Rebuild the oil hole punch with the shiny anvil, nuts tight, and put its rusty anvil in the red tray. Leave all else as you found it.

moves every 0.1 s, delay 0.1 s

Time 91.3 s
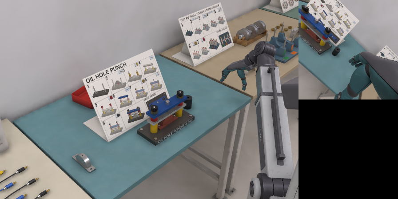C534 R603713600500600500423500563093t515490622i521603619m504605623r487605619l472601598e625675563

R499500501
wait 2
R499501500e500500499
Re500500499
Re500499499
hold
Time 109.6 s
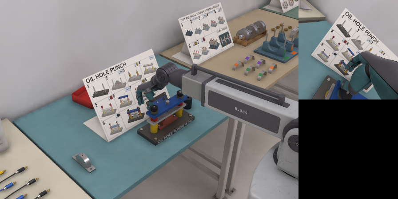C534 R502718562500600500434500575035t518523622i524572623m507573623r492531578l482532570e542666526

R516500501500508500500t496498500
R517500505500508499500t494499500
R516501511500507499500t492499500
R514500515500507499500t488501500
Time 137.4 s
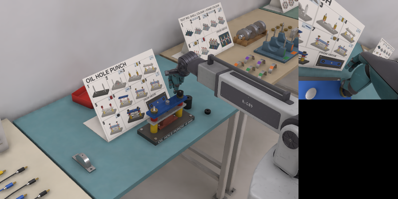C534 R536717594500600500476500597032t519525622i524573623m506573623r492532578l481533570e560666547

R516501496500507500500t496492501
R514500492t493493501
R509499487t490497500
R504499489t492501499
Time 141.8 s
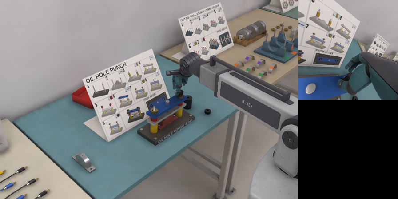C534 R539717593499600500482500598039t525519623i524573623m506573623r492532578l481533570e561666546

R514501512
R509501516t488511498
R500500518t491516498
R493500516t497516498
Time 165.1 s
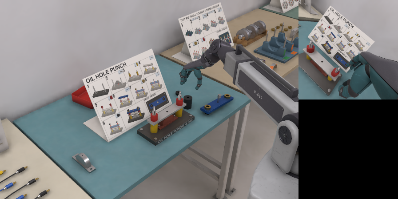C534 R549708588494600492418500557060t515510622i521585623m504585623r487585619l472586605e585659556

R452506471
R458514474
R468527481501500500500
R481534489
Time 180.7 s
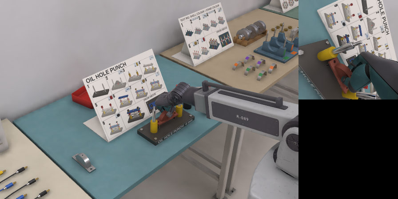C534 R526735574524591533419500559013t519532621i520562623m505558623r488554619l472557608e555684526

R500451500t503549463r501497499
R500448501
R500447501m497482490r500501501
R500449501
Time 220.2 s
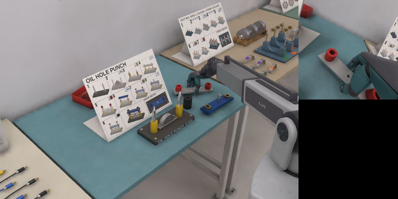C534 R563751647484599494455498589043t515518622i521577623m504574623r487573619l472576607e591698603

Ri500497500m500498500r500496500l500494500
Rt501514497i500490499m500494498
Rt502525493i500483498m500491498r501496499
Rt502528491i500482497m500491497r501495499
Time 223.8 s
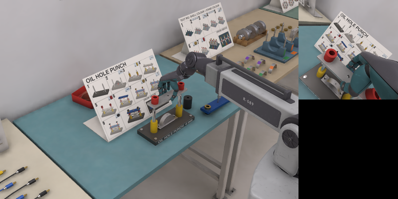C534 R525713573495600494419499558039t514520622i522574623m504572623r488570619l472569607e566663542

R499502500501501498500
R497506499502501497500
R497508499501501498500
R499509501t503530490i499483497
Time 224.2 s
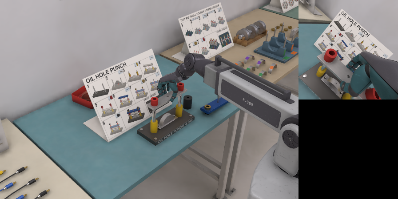C534 R525715573497600495419500559039t514520622i522574623m504572623r488570619l472569607e564664541

R500509501
R500509501
hold
R500501501
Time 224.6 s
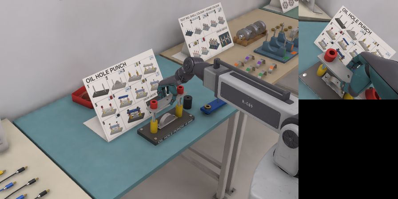C534 R525719573497600495419501559039t515520622i522575623m504572623r488570619l472569607e564667541

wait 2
R500500500501500499500
R500501500501499499500
R500502500500499499500
R500503501
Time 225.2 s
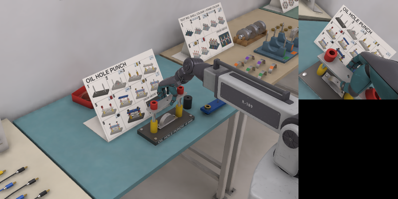C534 R525719573498600496419501559039t515520622i522575623m504572623r487570619l472569607e564667541

R500504501
R500504500
hold
R499501500t504530490
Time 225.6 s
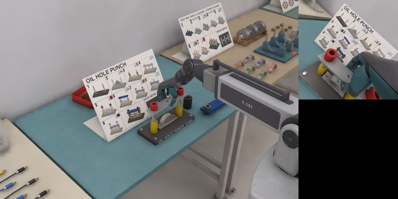C534 R525721573498600496419501559039t515520622i522575623m504572623r487570619l472569607e564669541

hold
hold
R500504500
R500509500
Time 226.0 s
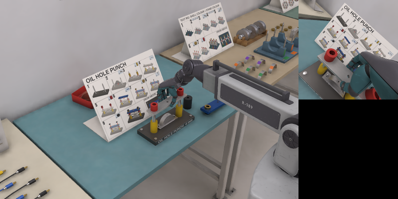C534 R525721573498600496419501559039t515520622i521574623m504572623r487570619l472569607e564669541

R500515501
R500519501
R499522500
R500521500
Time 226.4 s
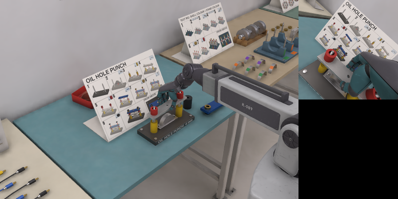C534 R525728573499600496419501558039t515520622i521575623m504572623r487570619l472569607e564676541

R499517500
R499512500
hold
R500501500
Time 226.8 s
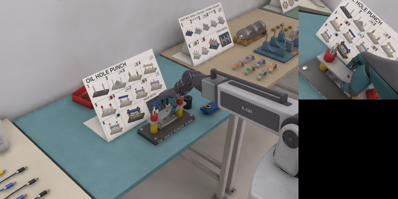C534 R525734573499600496419501558039t515520622i521574623m504572623r487570619l472569607e564680541

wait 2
R500501500t502516496i499491499m500495499r500498500
Rt500499500i500499500m500499500r500499500
Ri500501500m500501500r500501500l500501500
hold
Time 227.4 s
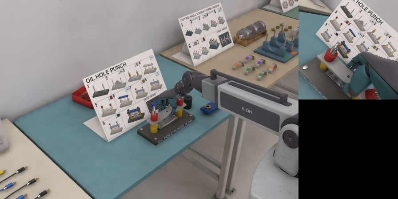C534 R525735573498600496419501558041t515518622i521576623m504573623r487570620l472569607e564680541

Rt501500500i500501500m500501500r500501500l500502500
Ri500501500m500501500r500501500l500502500
Rt500495500i500505500m500505500r500505500l500505500
Rt500493500i500508500m500508500r500511500l500511499
Rt499492500i500510500m500510500r500513500l500515498
Rt499494500i500508500m500508500r500511500l500512497
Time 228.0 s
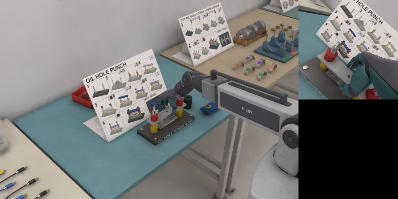C534 R525735573499600496419501559055t516512622i521583623m504581623r487579620l472578607e564680541

Ri500503500l500507498
hold
R499494501i500498500
R499483501
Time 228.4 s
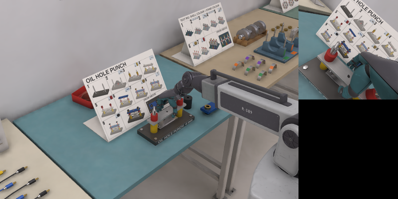C534 R525735573499600496419501559065t515508622i521588623m504587623r487588620l472588605e564680541

R500470501
R500459501
R507455505499500501500
R519459513498499502500
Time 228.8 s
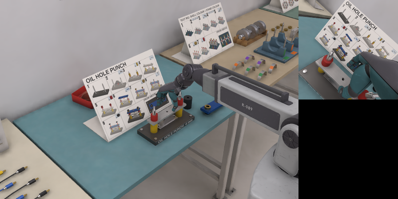C534 R525723573499600496419501559064t515508622i521587623m504587623r487588620l472588605e564671541

R532470521
R542484527498500502500
R547494530
R548498532499499501500
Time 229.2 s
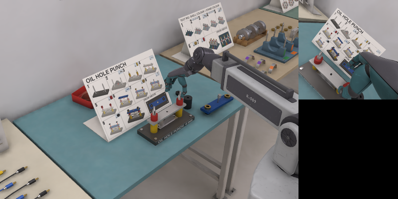C534 R537710580496600494419500558064t515508622i521587623m504587623r487588620l472588605e575661548

R548500532499499501500
R549501532
R548501531499500500500
R548500531499500501500
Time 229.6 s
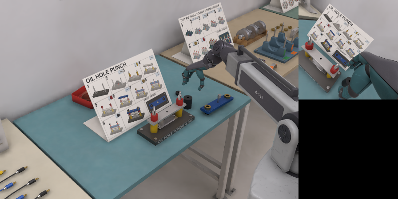C534 R557710593494599492418499557064t515508622i521587623m504587623r487588620l472588605e592661560

R548501531499500501500
R548503531499500501500
R546510529
R542520527498499501500
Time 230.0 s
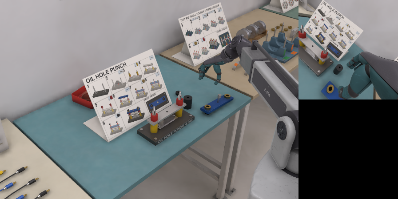C534 R578710606492599491418499557064t515508622i521587623m504587623r487588620l472588605e609661573

R532532521
R517543512499500501500
R505545504
R501538501499500500500
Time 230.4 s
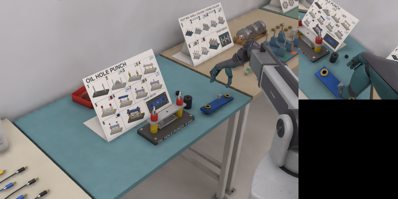C534 R591723615490599488417498556064t515508622i521587623m504587623r487588620l472588605e621672583

R500525500
R499511500
hold
hold
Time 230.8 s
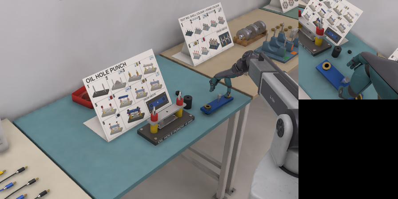C534 R592734615489599487417498556064t515508622i521587623m504587623r487588620l472588605e622682584

hold
hold
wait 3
R499511501t500501500i500498500r500498500l500499500
R499523501t501509499i499494500m500497499
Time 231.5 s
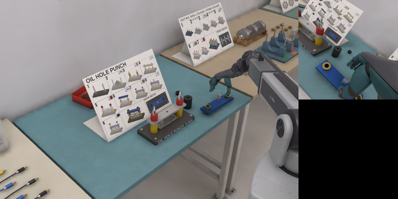C534 R592734615490599487417498556064t515508622i521587623m504587623r487588620l472588605e622682584

R499531501t500501500i500499500m500498500r501500500
R499532501t500505500i500497500m500498500r500499500
R498529500t500498500i500502500m500501500l501498501
R498522499t500498500m500501500
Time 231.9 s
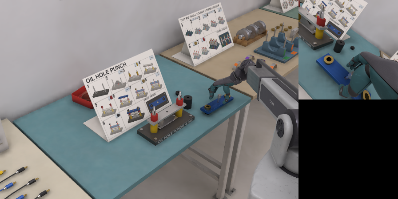C534 R592747615490599487417499556056t515513622i521583623m504585623r488586620l472587605e622691585

R498512499l500499500
Rl500501500
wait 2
Rt500503500i500496500m500496500r500497500l500497501
Rt500504500i500495500m500495500r500496500l500496501
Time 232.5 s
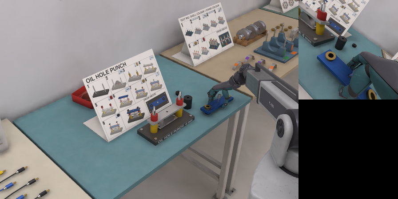C534 R591751615490599487417498556060t515510622i521585623m504586623r487586620l472586605e621696585

Rt500504500i500495500m500495500r500496500l500496501
Rt500503500i500495500m500495500r500495500l500496501
Ri500499500m500495500r500495500
Rt500502500m500495500r500495500l500497501
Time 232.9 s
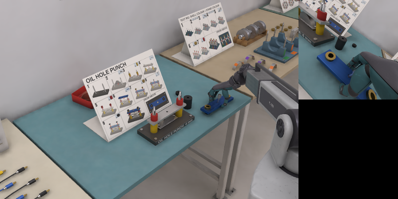C534 R591751615490599487417499556051t515514622i521580623m504580623r487581620l472581606e621696585

R500500500t500498500m500495500r500495500l500496501
Rt500506499i500496500m500498499r500495500l500495501
Rt501521495i500488499m500494498
Rt503535489i500480497m500490497
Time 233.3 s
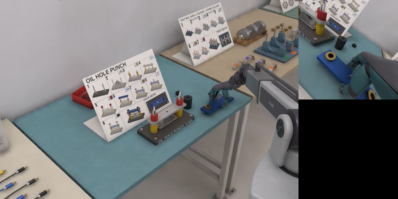C534 R591751615490599487417498556048t515515622i521580623m504576623r487574620l472576607e621696585

Rt503537488i499478497m500488497r501495499
Rt503537487i499476496m500486497r501492498
Rl500498500
Rt503537486m501486496r500493499
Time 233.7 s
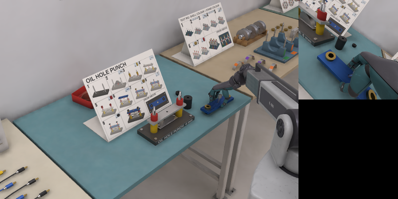C534 R591751615490599487417498556044t516518622i520578623m503576623r488573619l472574608e621696584

R499500500r500494499
R499496500
R499489500
R499480500
R499472500
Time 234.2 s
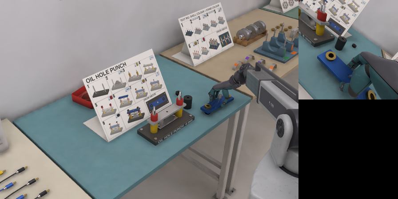C534 R591750615490599487417499556044t516517622i520578623m504575623r487572620l472572608e621695584

R499463500501501500500
R499454500
R499448500
R498444499501501499500
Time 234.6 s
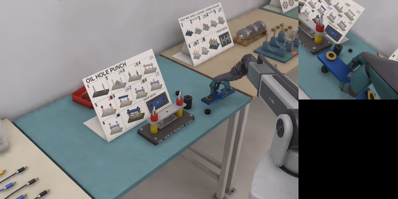C534 R591733615490599488418498557044t516517622i520578623m504575623r487572620l472572608e621678583

R492445496
R482450490501501499500t502538485
R471461482501501499500
R460474475501501499500
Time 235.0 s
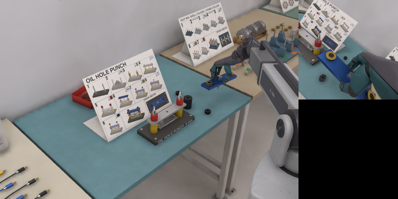C534 R588714613491599490419498558044t516517622i520578623m504575623r487572620l472572608e618664580

R455487472
R452494471501501499500
R452498470
R451499470
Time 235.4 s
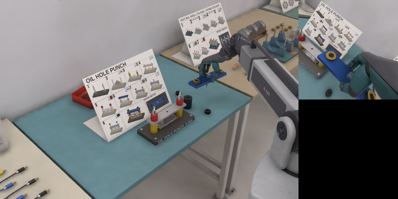C534 R571707602492599491419499559044t516517622i520578623m504575623r487572620l472572608e603658568

R452499470500501500500
R453499471501501499500t501538486
R453498471
R453498471501501499500
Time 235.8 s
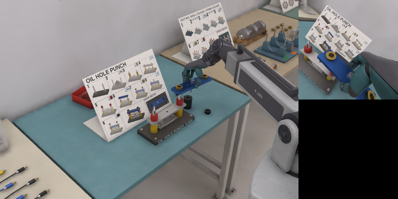C534 R548707588494600493420499560044t516517622i520578623m504575623r487572620l472572608e583658553

R453499471
R455501471
R463506477500500500500
R477513486
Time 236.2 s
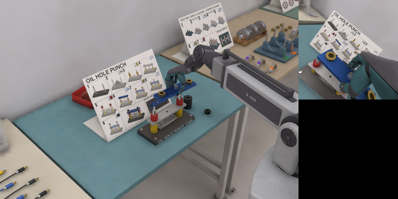C534 R531707577495600494421500561044t515517622i520578623m504575623r487573620l472572608e571658544

R490513494500501500500
hold
R500500501
hold
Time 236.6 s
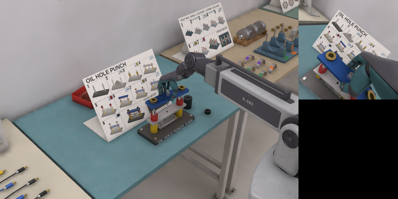C534 R525712573495600494422500562044t515517622i520578623m504575623r487573620l472572608e565662541

hold
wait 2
R501498500
hold
hold
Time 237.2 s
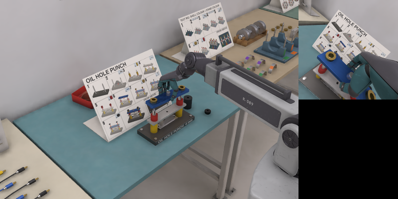C534 R525712573495600494421500562044t515517622i520578623m504575623r487573620l472572608e566662541

R500499501
hold
hold
hold
R499500500501496498500
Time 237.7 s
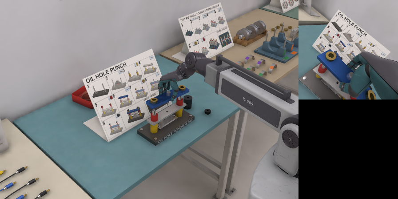C534 R526712573495600494421500562044t515517622i520578623m504575623r487573620l472572608e566662541

R498503499502492497500
R499506499
R500508500
R500509500
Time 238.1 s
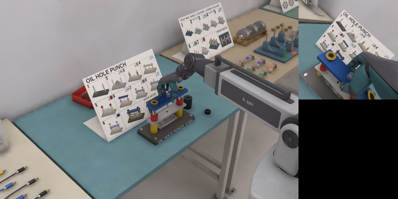C534 R525715573498600495417501556044t515517622i520578623m504575623r487573620l472572608e565664542

R500509500
R500505500t501538485i501477496m501487497
hold
hold
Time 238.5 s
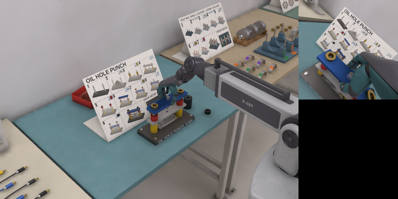C534 R525718573498600495417501556044t515517622i521578623m504576623r487573620l472572608e565667541

hold
hold
R499499501501502499500
R499499500502504499500
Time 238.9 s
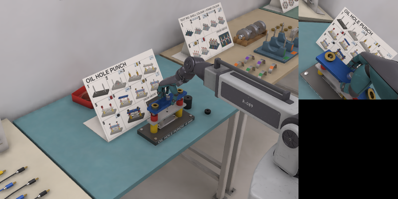C534 R525718573498600496418501557044t513517622i522578623m505576624r487574620l472572608e565667541

R499501500502504499500
R499502500
R500504501t504538486m500486496
R500504500
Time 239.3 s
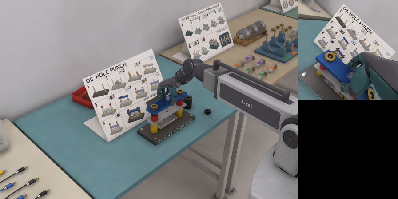C534 R525719573498600497420500560044t514517622i522578623m505576624r487574620l472572608e564667540

R500502500
hold
hold
R500502501t505538485i498478496
R499505501
